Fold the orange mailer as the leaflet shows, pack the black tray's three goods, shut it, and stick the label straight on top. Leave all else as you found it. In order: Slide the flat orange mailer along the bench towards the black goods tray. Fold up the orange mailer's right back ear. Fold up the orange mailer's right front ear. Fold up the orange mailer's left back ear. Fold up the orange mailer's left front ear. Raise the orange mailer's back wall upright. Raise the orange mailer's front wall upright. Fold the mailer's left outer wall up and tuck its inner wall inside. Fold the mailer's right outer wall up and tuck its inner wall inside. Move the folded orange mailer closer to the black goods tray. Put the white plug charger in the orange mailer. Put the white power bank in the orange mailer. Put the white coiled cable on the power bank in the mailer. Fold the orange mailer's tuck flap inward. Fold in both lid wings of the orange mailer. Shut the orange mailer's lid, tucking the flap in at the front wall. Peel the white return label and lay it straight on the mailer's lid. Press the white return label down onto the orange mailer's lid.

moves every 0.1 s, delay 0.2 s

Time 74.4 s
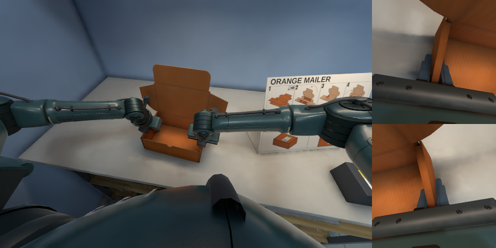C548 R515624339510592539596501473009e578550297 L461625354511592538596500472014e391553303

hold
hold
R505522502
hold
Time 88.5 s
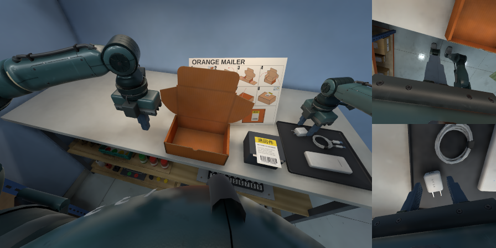C548 R629618351514599501505500400052e609547278 L466583321500600500598500479000e393539306

R500506500
hold
hold
R500499500
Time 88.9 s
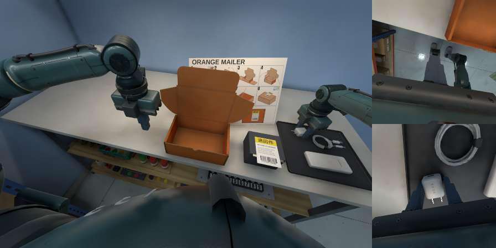C548 R629625351514599501505500400036e607550279 L466583321500600500598500479000e393539306

R500492500
R500485500500500500490
R500477500
R498471499500499500500
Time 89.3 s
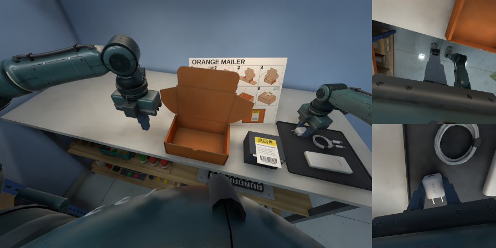C548 R628623351514599501505500400035e607550278 L466583321500600500598500479000e393539306

R490459496500496500500e514474490
R480452491500490500500
R466455485500481500500
R455466479499474501500
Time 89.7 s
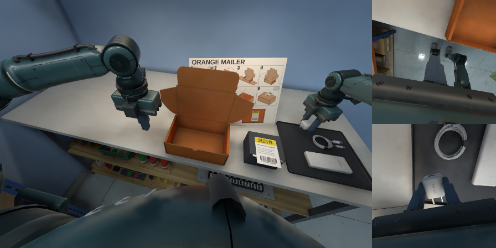C548 R626609350514599502510500400035e612543275 L466583321500600500598500479000e393539306

R447474477499470501500
R445478476499469500500e510487483
R443481477499469500500e506487488
R443481477499470501500
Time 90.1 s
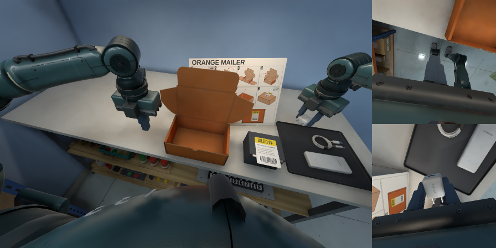C548 R610596342513599506540500409035e620534265 L466583321500600500598500479000e393539306

R442481479499471501500
R442481480499473501500
R441481482500476501500
R441481483500479501500e488488515
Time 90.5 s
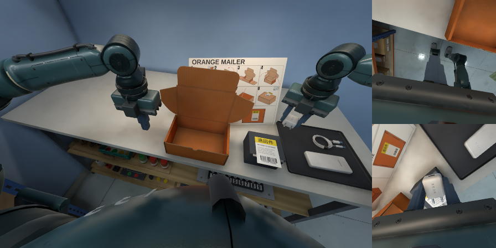C548 R586587332510599511575500434035e621529262 L466583321500600500598500479000e393539306

R440482485500481500500e483487521
R440482487499483500500e478486525
R440482489499486500500e473486528
R442483492500489501500e471486527
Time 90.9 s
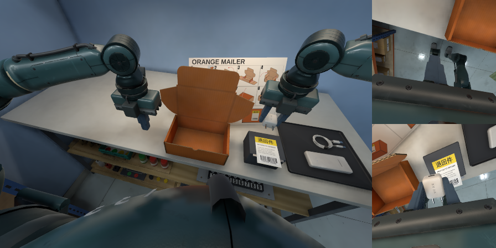C548 R558578324505599513593500464035e616525268 L466583321500600500598500479000e393539306

R454487494500494501500
R470491496500497500500
R485496498
hold
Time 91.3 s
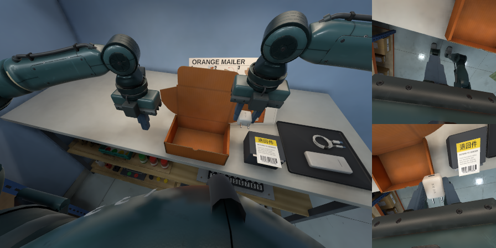C548 R537572320503599513597500477035e605519279 L466583321500600500598500479000e393539306

hold
hold
hold
R489516510
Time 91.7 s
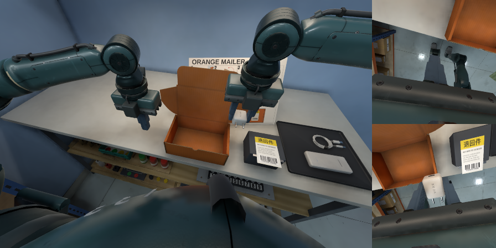C548 R534572320503599513597500477035e602518281 L466583321500600500598500479000e393539306

R478533518
R476544521
R482545519
R491548516e488523511
